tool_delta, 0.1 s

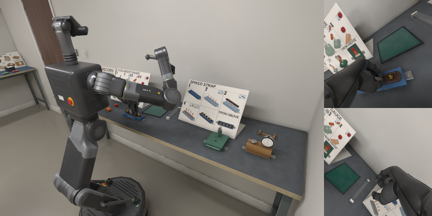R 6 398 1200, -1 100 0, 36 0 93, 24, tips 15 27 124, 24 66 125, 7 66 125, -10 40 66, -21 39 59. L -256 658 1236, 0 100 0, -35 0 -94, 7, tips 16 -36 124, 24 -57 125, 6 -58 125, -10 -40 60, -21 -40 55. Base. Camera 699, -3 45 89, 100 7 0

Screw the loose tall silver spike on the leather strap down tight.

R500500500t500500500m500500500r500500500l500500500 L499500502500500551493t500490497i499505499m499505498r500499498l501499498 B500500500
